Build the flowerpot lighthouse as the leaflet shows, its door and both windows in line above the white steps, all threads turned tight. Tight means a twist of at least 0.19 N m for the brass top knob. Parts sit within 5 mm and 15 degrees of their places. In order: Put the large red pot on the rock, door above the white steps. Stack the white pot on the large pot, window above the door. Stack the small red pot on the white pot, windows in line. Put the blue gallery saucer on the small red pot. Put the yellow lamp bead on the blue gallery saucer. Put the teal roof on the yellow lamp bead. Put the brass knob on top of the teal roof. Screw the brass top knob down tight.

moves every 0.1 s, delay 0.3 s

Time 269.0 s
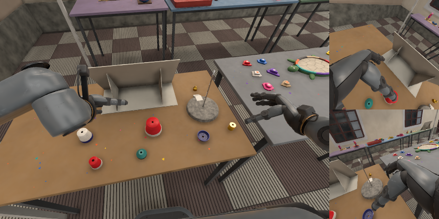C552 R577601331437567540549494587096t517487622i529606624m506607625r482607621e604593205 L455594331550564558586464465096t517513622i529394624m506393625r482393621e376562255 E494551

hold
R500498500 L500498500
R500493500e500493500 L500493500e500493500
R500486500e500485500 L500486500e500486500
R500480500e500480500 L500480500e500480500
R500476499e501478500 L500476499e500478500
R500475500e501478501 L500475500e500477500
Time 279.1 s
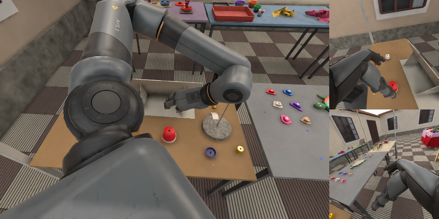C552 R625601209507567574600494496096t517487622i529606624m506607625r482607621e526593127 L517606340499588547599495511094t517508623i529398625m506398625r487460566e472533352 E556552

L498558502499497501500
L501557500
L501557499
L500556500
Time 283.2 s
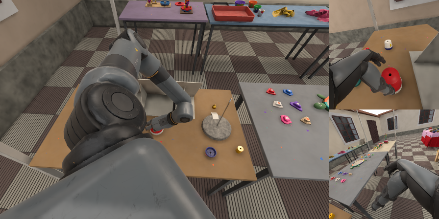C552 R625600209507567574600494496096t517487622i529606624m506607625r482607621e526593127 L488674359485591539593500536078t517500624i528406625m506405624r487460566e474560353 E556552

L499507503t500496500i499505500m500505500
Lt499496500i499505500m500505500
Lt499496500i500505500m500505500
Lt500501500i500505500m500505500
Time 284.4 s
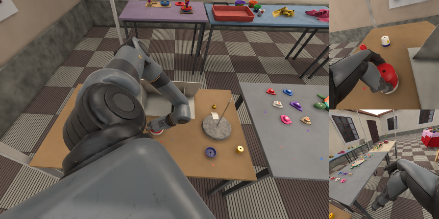C552 R625600209507567574600494496096t517487622i529606624m506607625r482607621e526593126 L487681361485591539593500536057t517491624i527418625m506416624r487460564e476566352 E556552

hold
Lt503466494r500499497
hold
hold
L501487500500501500500r500499499
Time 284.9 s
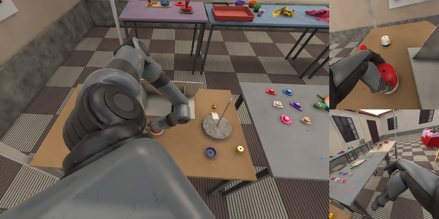C552 R625600209507567574600494496096t517487622i529606624m506607625r482607621e526593126 L487681361485591539593500536057t516491623i527419625m506416624r487460560e476566352 E556552

L503473499500502500500
L507460498500505500500
L512451497500508500500
L518447496500510500500
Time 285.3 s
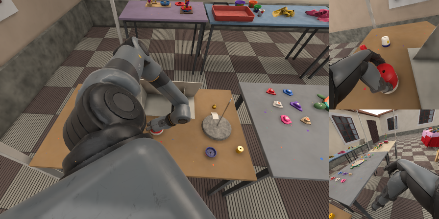C552 R625600209507567574600494496096t517487622i529606624m506607625r482607621e526593126 L487679361485591539594500535057t516491624i527419625m506416624r487458557e475564352 E556552

L523448495500512501500
L529451494500513501500
L535455493500514500500
L540460492500514500500
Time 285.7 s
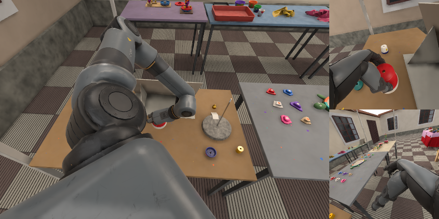C552 R625600209507567574600494496096t517487622i529606624m506607625r482607621e526593126 L493659360490591540597499525057t516491624i527419625m506416624r487458557e469551353 E556552

L544464491500514501500e522490501
L547467490501514501500e528492501
L549470491501514500500e529494500
L550474491500514500500
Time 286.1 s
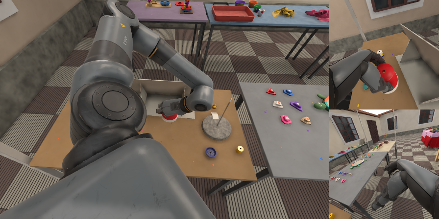C552 R625600209507567574600494496096t517487622i529606624m506607625r482607621e526593126 L508639357499591541600499504057t516491624i527419625m506416624r487458557e470543353 E556552

L551476490500514500500
L551477490500514500500
L552478490500514499500e537491492
L551480490500513499500t504466493r500499499e538486489
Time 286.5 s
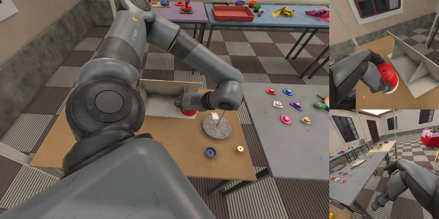C552 R625600209507567574600494496096t517487622i529606624m506607625r482607621e526593126 L530626353507591541598500482057t516491624i527419625m506416624r487458557e483540353 E556552

L548483491500512500500e533489489
L538488492500510500500
L526492495500507499500
L514496498500504499500
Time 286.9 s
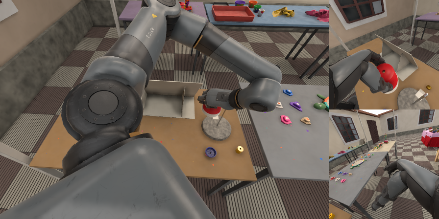C552 R625601209507567574600494496096t517487622i529606624m506607625r482607621e526593126 L553616349515591538592500462057t516491624i527419625m506416624r486458557e499536350 E556552

L506498499500502499500
L502499499
L501499500e502495498
Le502494498
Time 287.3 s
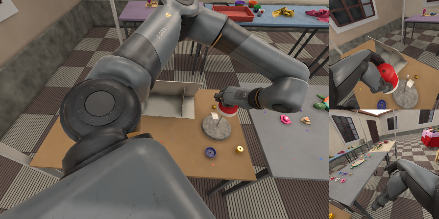C552 R625601209507567574600494496096t517487622i529606624m506607625r482607621e525593127 L566613346519591536588500452057t517491623i527419625m506417624r486457556e507535347 E556552

hold
hold
hold
hold
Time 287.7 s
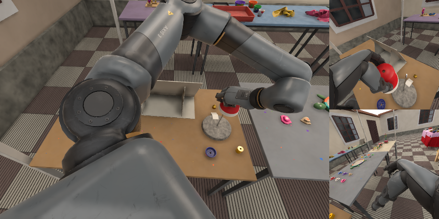C552 R625601209507567574600494496096t517487622i529606624m506607625r482607621e526593127 L567613346520591536587500451057t517491623i527419625m506417624r486457556e508534346 E556552

hold
L505499509500498500500
L511499519500495500500
L516500529500493500500
L519503534499492500500
L517514531499492500500
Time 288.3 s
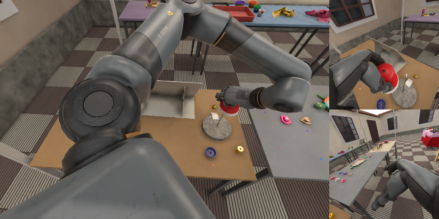C552 R625601209507567574600494496096t517487622i529606624m506607625r482607621e526593127 L568613348520591536588500452057t517491623i527419625m506417624r486457556e508534346 E556552

L513526524500494500500
L507533513500497500500
L502536504
L500529500
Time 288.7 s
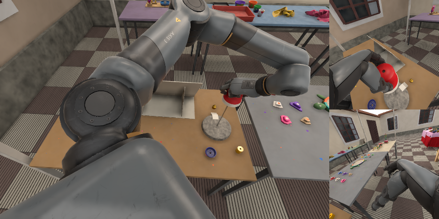C552 R625601209507567574600494496096t517487622i529606624m506607625r482607621e526593126 L575615361515592537593500463057t517491623i527419625m506417624r486457556e513538344 E556552

L499519499
L500512499
L500509499
L500504500
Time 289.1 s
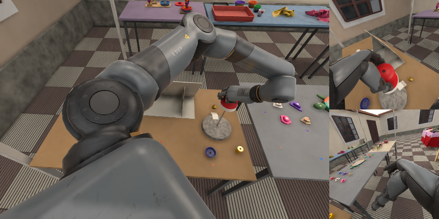C552 R625601209507567574600494496096t517487622i529606624m506607625r482607621e526593126 L577630365513592538594500466057t517491623i527419625m506417624r486457556e518547342 E556552

L499501500
hold
hold
hold
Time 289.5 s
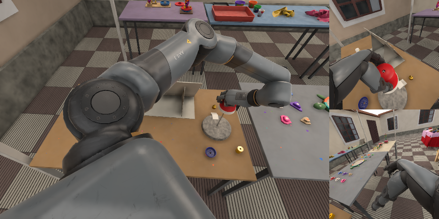C552 R625601209507567574600494496096t517487622i529606624m506607625r482607621e526593127 L577634365514592538594500466057t517491623i527419625m506417624r486457556e519549341 E556552

hold
L500515500
L500532500
L500545500
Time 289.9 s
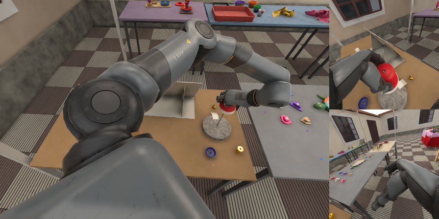C552 R625601209507567574600494496096t517487622i529606624m506607625r482607621e526593126 L577634365514592538594500466057t517491623i527419625m506417624r486457556e519549341 E556552

L501552500
L500556500
L500554500
L500545499
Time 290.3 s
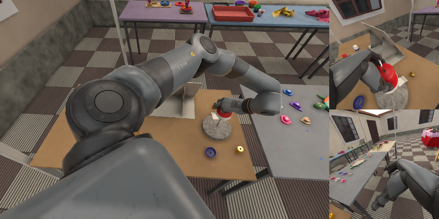C552 R625601209507567574600494496096t517487622i529606624m506607625r482607621e526593127 L577646365514592538594500466057t517491623i527419625m506417624r486457556e522557339 E556552

L499535499501500500500
L499523500
L500512500
L500504500
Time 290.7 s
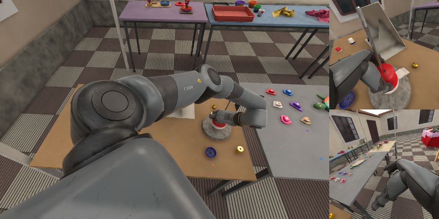C552 R625601209507567574600494496096t517487622i529606624m506607625r482607621e526593126 L577670365514592538594500466057t517491623i527419625m506417624r486457556e527573329 E556552

hold
hold
hold
Lt501482499i499509499m500509499
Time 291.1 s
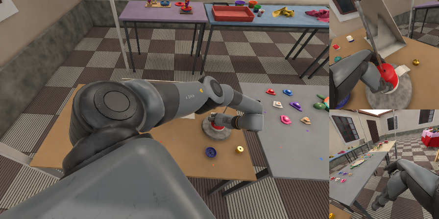C552 R625601209507567574600494496096t517487622i529606624m506607625r482607621e526593127 L577676365514591538594500466057t517491623i527419625m506417624r486457556e529579323 E556552

L500500500t500499500i500501500m500501500
L500499500t500501500i500499500m500499500
L500496500t500501500i500498500m500498500
L500485499t500501500i500498500m500498500
L498472496t500502500i500497500m500497500
L491463487500499500500t500506500i501492500m500492500r500502504
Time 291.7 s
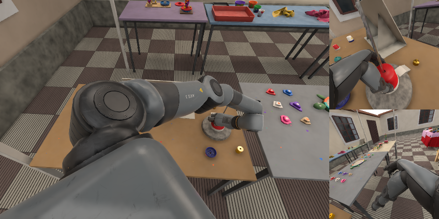C552 R625601209507567574600494496096t517487622i529606624m506607625r482607621e526593127 L577676365514591538594500466061t517494623i527418625m506416624r486457556e528579324 E556552

L480461479t500507500i501491500m500491500r500503506
L462472480500499500500t500504500m500495500r500502507
L447485485500498500500m500499500r500501506
L440493490r500500504
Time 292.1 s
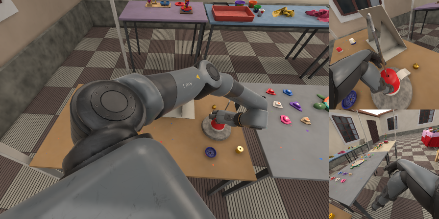C552 R625601209507567574600494496096t517487622i529606624m506607625r482607621e525593127 L575665362514591538594500466068t517496623i527413625m506411624r486458557e525569332 E556552

L437496493500498501500r500500503
L437498494500497501500t500499500
L438500494
L438500494500498501500
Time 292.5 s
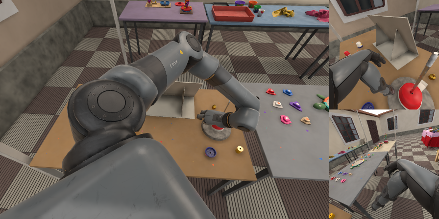C552 R625601209507567574600494496096t517487622i529606624m506607625r482607621e526593127 L555657355514591539594499467077t517501623i528407625m506406625r487460565e511557346 E556552

L438500495
L437501496500498500500
L437501496500497500500
L439501496
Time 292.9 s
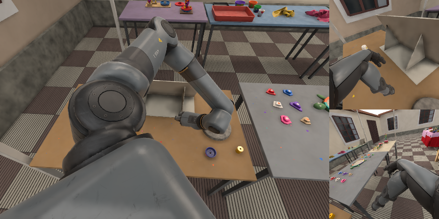C552 R625601209507567574600494496096t517487622i529606624m506607625r482607621e526593127 L527656352513591540595500470077t517500623i528407625m506406625r487460567e493552352 E556552

L438501496500498501500
L439501496e462488495
L439501496500498501500e462486493
L439501496e461487490
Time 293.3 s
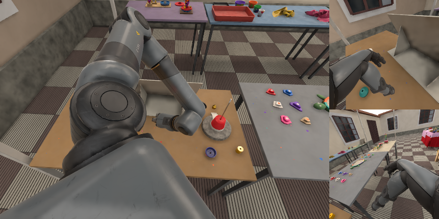C552 R625601209507567574600494496096t517487622i529606624m506607625r482607621e526593126 L499656350512591540596499473076t517500623i528407625m506406625r487460567e475547354 E556552

L438502496500498500500e458490485
L438503497500498500500e458489482
L438504498e464487482
L438506499500498501500e473491484
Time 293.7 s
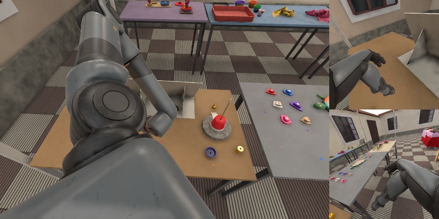C552 R625601209507567574600494496096t517487622i529606624m506607625r482607621e526593127 L472656349510591540597500475076t517500623i528407625m506406625r487460567e457541351 E556552

L440509501
L448518505
L459526509500498500500
L476526510
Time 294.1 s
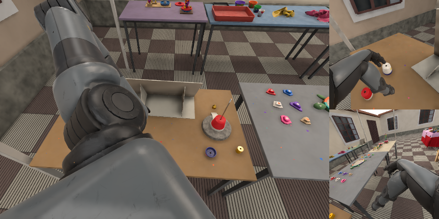C552 R625600209507567574600494496096t517487622i529606624m506607625r482607621e526593127 L444658348510591540597500478076t517500623i528407625m506406625r487460567e441536343 E556552

L491522509
L499513506
L501505502
L500501500
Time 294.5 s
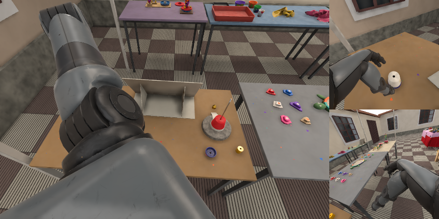C552 R625600209507567574600494496096t517487622i529606624m506607625r482607621e526593126 L426668351509591541598500479076t517500623i528407625m506406625r487460567e442542344 E556552

hold
hold
hold
L500506503t500497500i500503500m500503500
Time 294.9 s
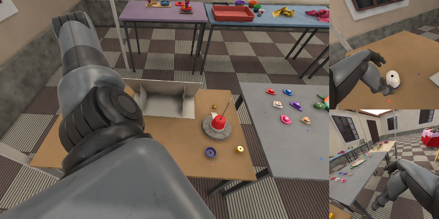C552 R625601209507567574600494496096t517487622i529606624m506607625r482607621e526593127 L426672352508591540598500480076t517500623i528407625m506406625r487460567e444546346 E556552

L499512505t500494500i499505500m500505500
L500517507i499505500m500505500
L502520509t500495500i499505500m500505500
L502519508t500495500i499505500m500505500
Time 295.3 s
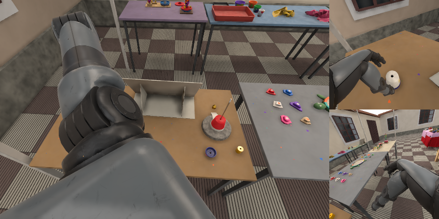C552 R625601209507567574600494496096t517487622i529606624m506607625r482607621e526593126 L426672353508591540598500480076t517500623i528407625m506407625r487460567e445547346 E556552

L501516507t500495500i499505500m500505500
L501511505t500495500i500505500m500505500
L501507503t500496500i500505500m500505500
Lt500496500i500505500m500505500
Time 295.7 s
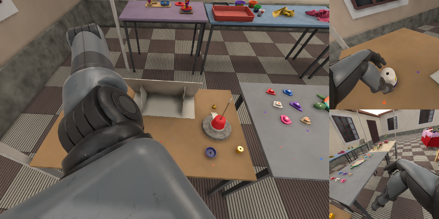C552 R625600209507567574600494496096t517487622i529606624m506607625r482607621e526593126 L426681356508591540598500480062t517492623i527415625m506414625r487460567e449554348 E556552

Lt500496500i500505500m500505500
Lt500496500i500505500m500505500
Lt500496500i500505500m500505500
Lt500501500i500505500m500500499
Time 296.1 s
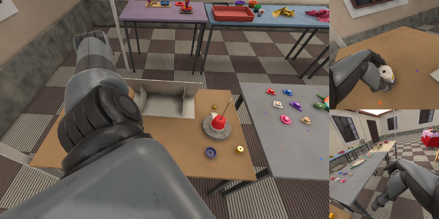C552 R625601209507567574600494496096t517487622i529606624m506607625r482607621e526593127 L426685358508591540598500480050t517487623i526421625m506420625r487460567e450558348 E556552

Lt500495499i500502499m500503499
L500500500t501481497i500507499m500508498r500500498
Lt502469493i499512497m500514496r500500497
Lt503467492i499515497m500515496r500500497
Lt503467491i499516496m500517495r500500497
